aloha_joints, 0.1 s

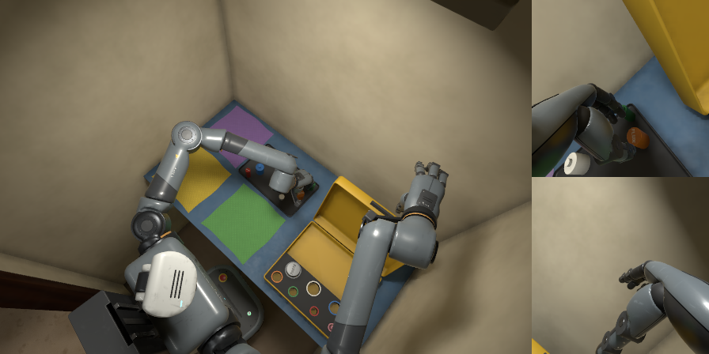R joints -30 145 61 79 121 -44 17, 648 -205 565, 44 16 -88, 83 29 47, 96, tips 17 -13 122, 29 106 123, 6 107 125, -18 107 121. L joints 97 56 -98 94 -110 53 -111, 611 80 91, -1 0 -100, -100 1 1, 44, tips 17 -16 124, 26 -77 125, 6 -78 125, -13 -40 67. Torso joints 581. Camera 189 -209 1261, 27 33 -91, 77 -63 0
[1.691, 0.982, -1.710, 1.643, -1.927, 0.933, -1.939, 0.46, 0.017, -0.016, 0.124, 0.026, -0.077, 0.125, 0.006, -0.078, 0.125, -0.013, -0.040, 0.067, -0.528, 2.532, 1.061, 1.385, 2.120, -0.773, 0.293, 1.00, 0.017, -0.013, 0.122, 0.029, 0.106, 0.123, 0.006, 0.107, 0.125, -0.018, 0.107, 0.121, 0.581]

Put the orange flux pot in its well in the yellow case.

[1.670, 0.962, -1.718, 1.632, -1.956, 0.918, -1.917, 0.46, 0.017, -0.016, 0.124, 0.026, -0.077, 0.125, 0.006, -0.078, 0.125, -0.013, -0.040, 0.067, -0.528, 2.533, 1.061, 1.385, 2.120, -0.773, 0.293, 1.00, 0.017, -0.013, 0.122, 0.029, 0.106, 0.124, 0.006, 0.107, 0.125, -0.018, 0.107, 0.121, 0.581]
